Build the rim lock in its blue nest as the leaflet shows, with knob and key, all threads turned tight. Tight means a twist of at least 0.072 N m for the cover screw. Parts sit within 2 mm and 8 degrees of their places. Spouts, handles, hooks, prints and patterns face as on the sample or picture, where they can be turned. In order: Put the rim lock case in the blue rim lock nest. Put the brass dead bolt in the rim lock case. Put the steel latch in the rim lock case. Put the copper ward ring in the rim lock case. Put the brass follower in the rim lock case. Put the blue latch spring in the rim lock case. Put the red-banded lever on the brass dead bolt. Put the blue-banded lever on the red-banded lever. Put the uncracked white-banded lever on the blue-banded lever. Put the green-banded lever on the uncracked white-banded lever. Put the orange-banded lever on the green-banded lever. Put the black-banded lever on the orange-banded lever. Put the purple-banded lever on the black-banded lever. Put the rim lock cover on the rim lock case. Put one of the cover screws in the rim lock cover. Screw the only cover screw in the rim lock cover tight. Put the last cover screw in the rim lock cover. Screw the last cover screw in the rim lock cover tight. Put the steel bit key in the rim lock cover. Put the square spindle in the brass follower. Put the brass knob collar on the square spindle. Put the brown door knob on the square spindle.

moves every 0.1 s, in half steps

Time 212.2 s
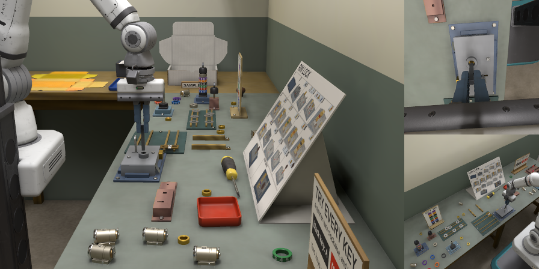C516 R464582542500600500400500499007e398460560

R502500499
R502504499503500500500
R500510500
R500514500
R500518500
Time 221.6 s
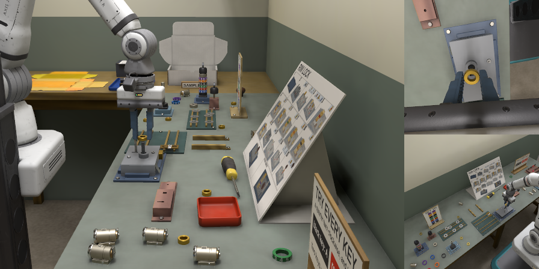C516 R464587542500600500400500509025e401461559

hold
hold
hold
R500502500
R503504500
R501508502
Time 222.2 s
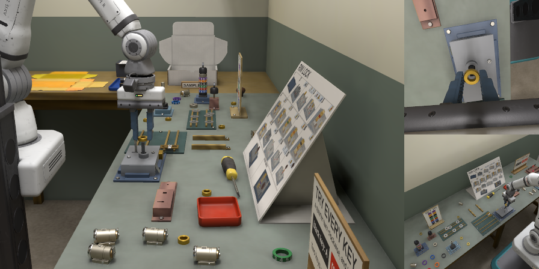C516 R464587542500600500400500509025e401462559

R500514500
R500520500
R500524500
R500528500
R500528500
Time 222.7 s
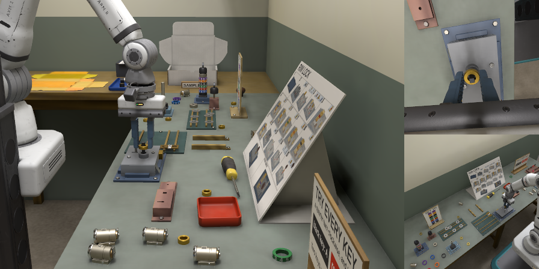C516 R464593542500600500400500509025e406463558

R500522500
R500514500
hold
hold
R498502501
R498500501500500500510
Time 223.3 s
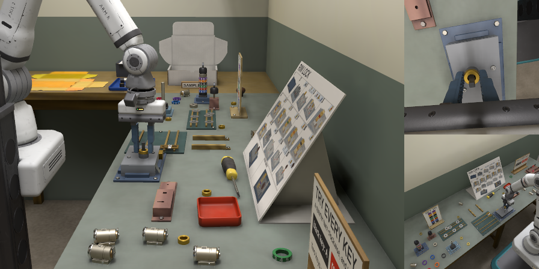C516 R464596542500600500400500509025e408464558

R498500501500500500506
hold
hold
hold
hold
R500484500
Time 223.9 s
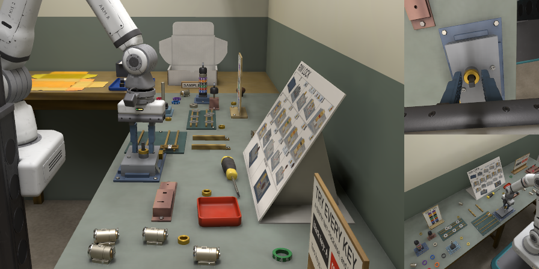C516 R464596542500600500400500509031e408464558

R498466501
R494450502
R487446503
R468452508
R450462515
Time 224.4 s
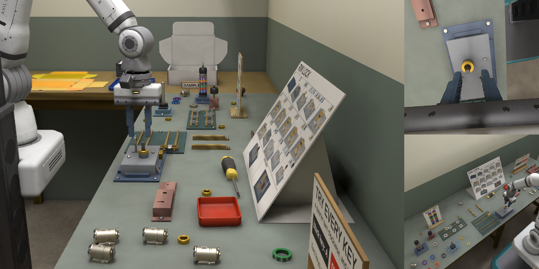C516 R462585542500600500400500509031e397460561

R457470514
R475476507
R490488503
hold
hold
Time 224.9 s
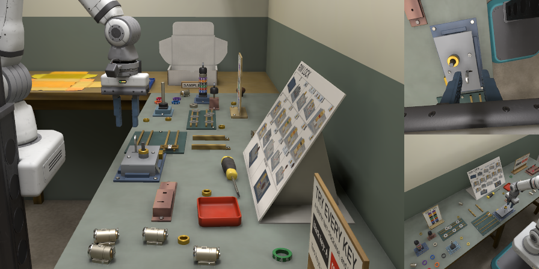C516 R454579544500600500400500509031e388458563

hold
B502500499
R500498500 B507500497
B514500493
B521500488
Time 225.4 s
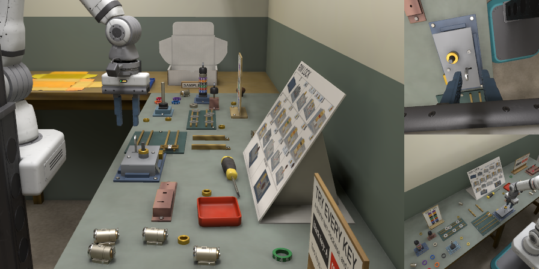C516 R454579547500600500400500509031e388458566

B528500482
B535499478
B541500473
B546500469
R500500500 B551499465
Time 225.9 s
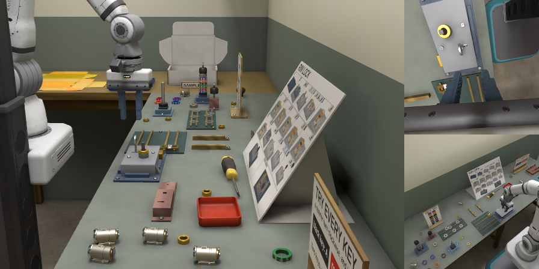C516 R455579563500600500401500513031e389458585

B555499461
B559498459
B560498456
B561498455
B560497454
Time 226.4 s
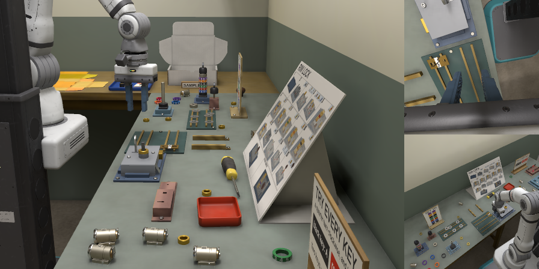C516 R456579583500600500402500521031e393458613

B559497454
B556496455
B554496458
B550496462
B545496467
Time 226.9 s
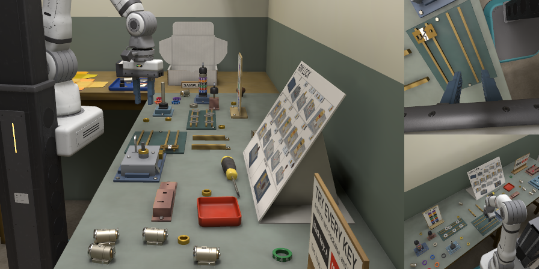C516 R459579606500600500405500532031e399458640

B539496471
B534496477
B527496483
B520496490
B512496495
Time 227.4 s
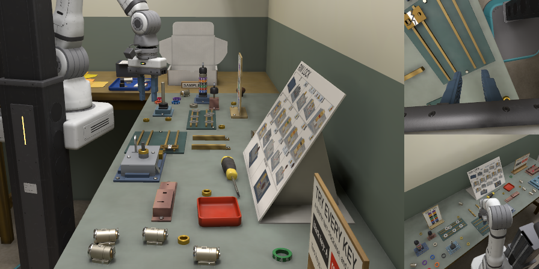C516 R460579616500600500408500539031e403458655

hold
hold
R500498500500500500527 B500500500
R507494515500494500500
R518490535500488500500
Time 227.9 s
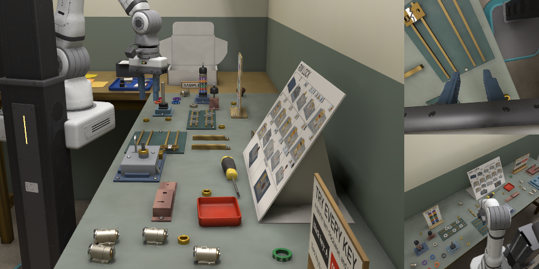C516 R461578618500600500408500538041e403457656

R534490560500480500500
R547492586500470500500
R556496604500464500500
R560498611502462499500
R561498613503460500500
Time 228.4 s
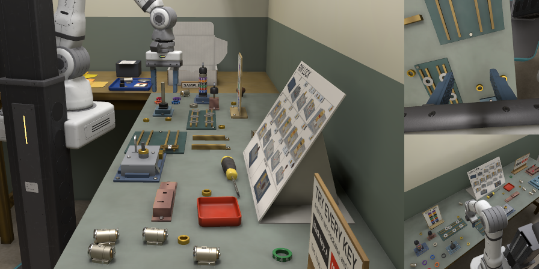C516 R473577641500600499401500512058e405457661

R562498612503460500500
R562500612502460499500
R562500614502460499500
R562500614502460499500
R564500613502460499500
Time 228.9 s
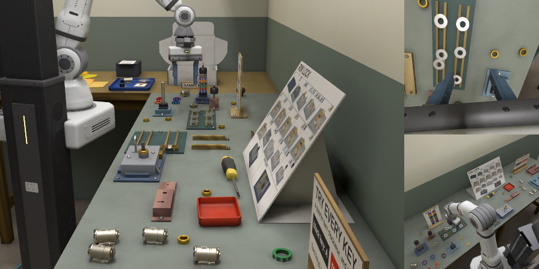C516 R488576668500600499402500479058e416460668

R562500612502462499500
R561500613501462502500
R562500614501460502500
R564500613502460499500
R564500613502460499500
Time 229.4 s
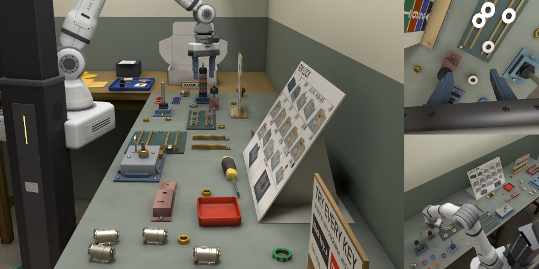C516 R505576701500600499418500443058e430466679

R562500612502460499500
R564500613502460499500
R562500612502460499500
R561500613500462500500
R562500612500462500500
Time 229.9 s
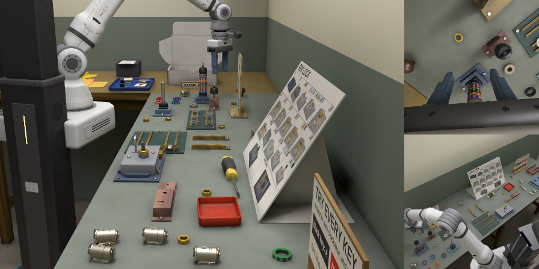C516 R521576731500600499443500418058e445479694

R562500612502460499500
R562504612503460500500
R560520609502462499500
R555538600502466499500
R541554572502474499500
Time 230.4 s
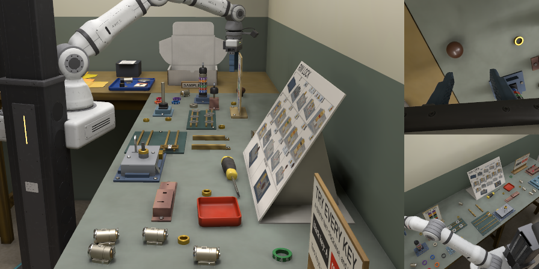C516 R535579757500600500472500404058e459502711

R527564545502484499500
R513556523502492499500
R505538509
R501518502
hold
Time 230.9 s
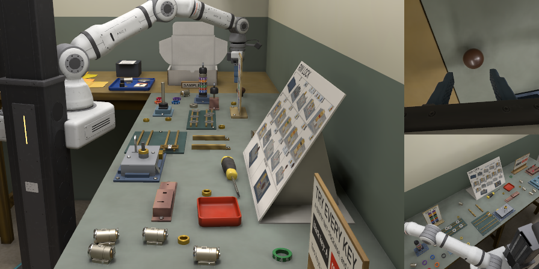C516 R540592766500600500483500401058e464514716

hold
hold
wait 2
R511506494498500501500
R518514490
R520528489
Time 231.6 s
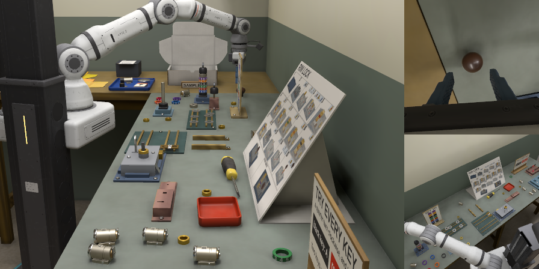C516 R542593766500600500483500401058e465516716

R515534493
R507538497
R503534497
R499524498
R499516498
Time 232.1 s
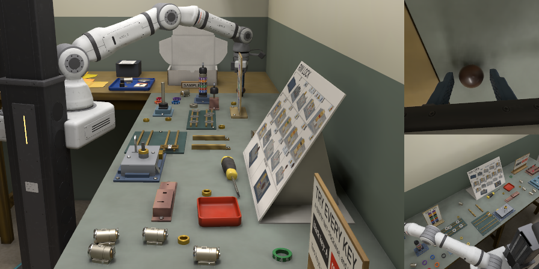C516 R544602764500600500483500401058e467521716

R500508500
R500502500
R500498500500500500460
R500500500500500500460
R500500500500500500460
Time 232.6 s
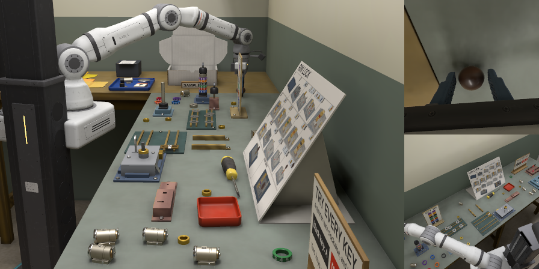C516 R544603764500600500483500401051e468522717

R500500500500500500460
R500498500500500500490
R500498500500500500490
R500498500500500500490
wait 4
R499480498
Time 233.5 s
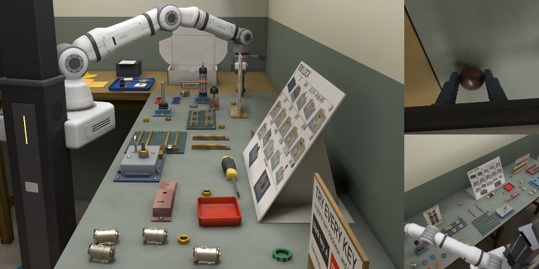C516 R544603765500600500483500401041e468522717

R499456498
R497422493500502500500
R491398486500504500500
R482384468500506500500
R470390447500510500500
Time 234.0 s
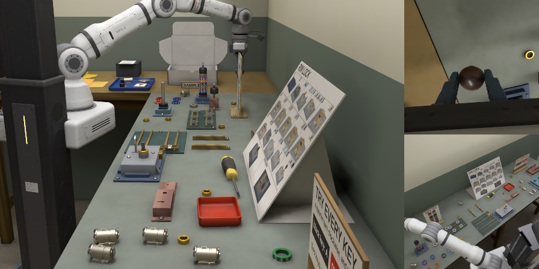C516 R541580760500600500479500402041e464510713

R456416420500516500500
R445446400500520500500
R439474387498522501500
R437490384498522501500
R435500385498524501500
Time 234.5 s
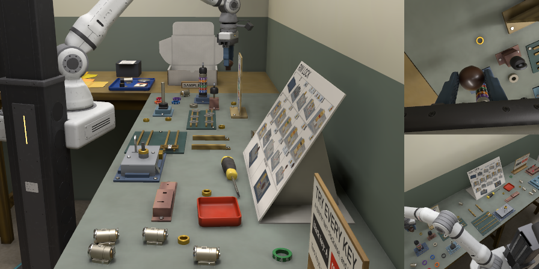C516 R529570735501600500463500407041e448482696

R435500385500524500500
R437500384500524500500
R437500384501522502500
R439502387512514506500
R444508393526506507500
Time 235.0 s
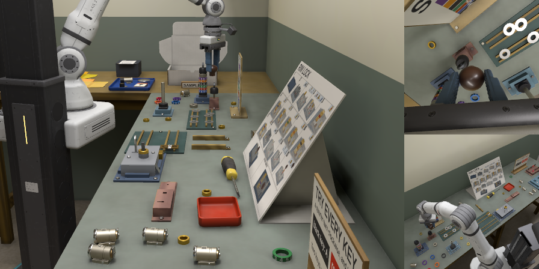C516 R512570705500600504446503416041e433468680

R451512401547506511500
R455512410563506514500
R460512416573506513500
R464510421578508514500
R466510417585508519500
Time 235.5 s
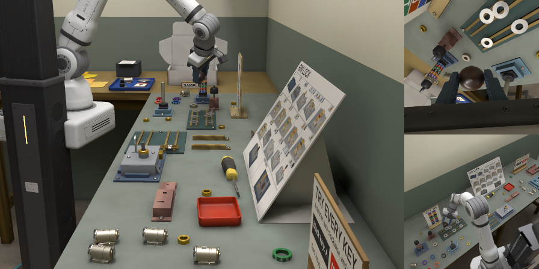C516 R499573679490576564438545436041e434467659

R467508408592506521500
R467508403592504521500
R467506403586502520500
R472506415571500517500
R476508426555500514500
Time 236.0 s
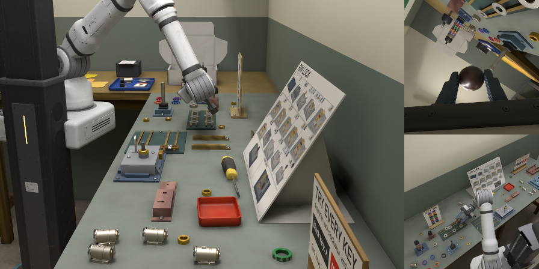C516 R492575656485516598427564478041e453491627

R483506447540498511500
R488504463526498507500
R493502482513498503500
R496502495504500502500
hold
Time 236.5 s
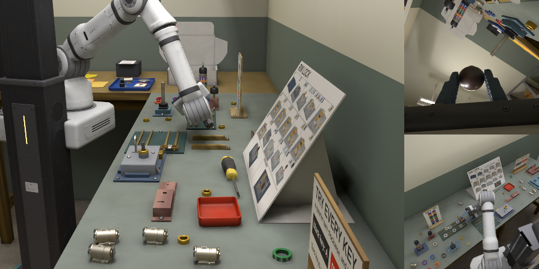C516 R489576647484493599423563492041e456502618

hold
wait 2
R495498481493500501500
R490496459486500501500
R485494437477500500500
R483496421470500501500
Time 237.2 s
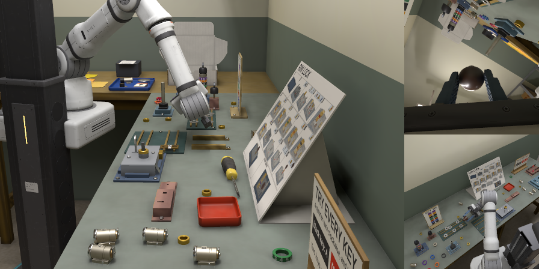C516 R487576639485503599422562486041e452499616

R478496400460500502500
R473496381451502503500
R471496369444504504500
R470498365441504504500
R470498362437504502500
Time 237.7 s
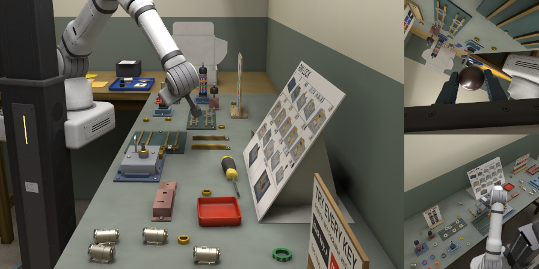C516 R481575611486540590421550466041e439491610

R471498359434506502500
R471500356432510501500
R471502353429512498500
R473502352426512498500
R473504352425512496500
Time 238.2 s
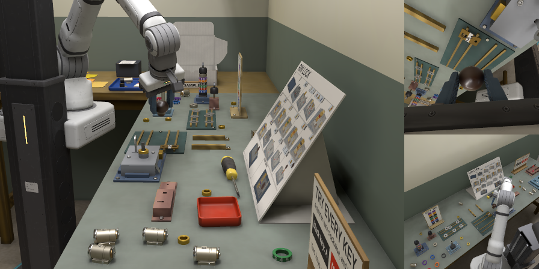C516 R473575569493588547416520449041e428484610

R475512355428514494500
R477518367435514493500
R484528407455508495500
R492530449475504497500
R499522480489502499500
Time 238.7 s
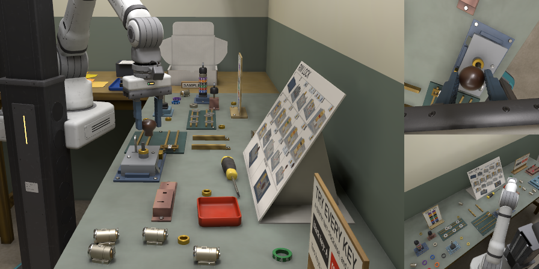C516 R468580541500600502412501453041e423481611

hold
R501502502
hold
R500500500
hold
R497500503
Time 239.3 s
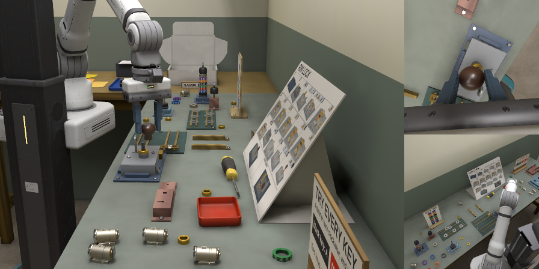C516 R468581540500600500412500453041e423481610

R489502506
R482502507500502500500
R482502507
R487504506
R494510502
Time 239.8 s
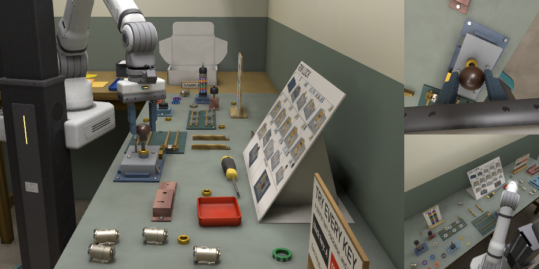C516 R464583541500600500411500454041e421480611

R498516501
R500518500
R500516500
R500512500
R500512500
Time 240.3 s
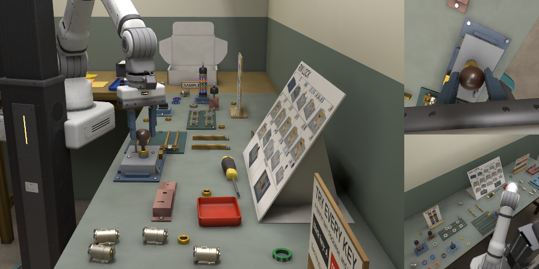C516 R464586541500600500411500454041e422481610

hold
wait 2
R498508501
R498512501
R500516503
R501520502
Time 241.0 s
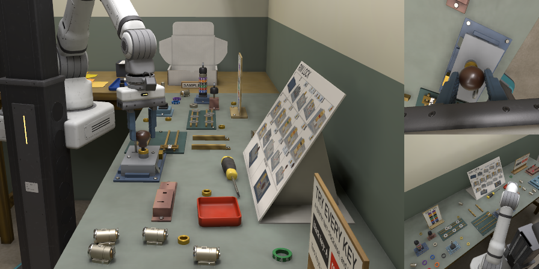C516 R464587541500600500411500454041e422481610

R501520502
R498518501
R498518501
R498518501
R500516503
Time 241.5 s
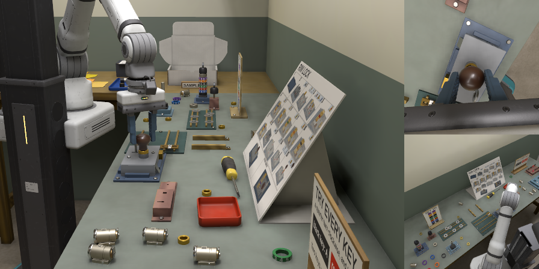C516 R464589541500600500411500454041e422482609

hold
hold
R501504502
R500500503500500500510
R500498503500500500508
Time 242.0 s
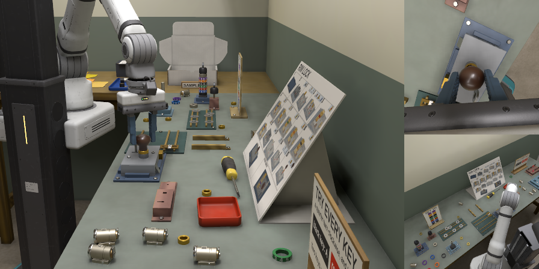C516 R464589542500600500411500454045e422482609

hold
hold
hold
hold
R500482500
R500462500
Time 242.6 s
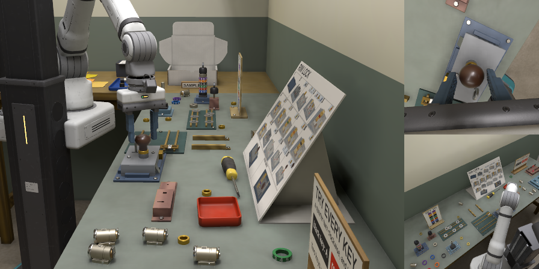C516 R464587542500600500411500454049e422481610

R500440503
R496430508500500500511
R486428524
R474434541
R467446555
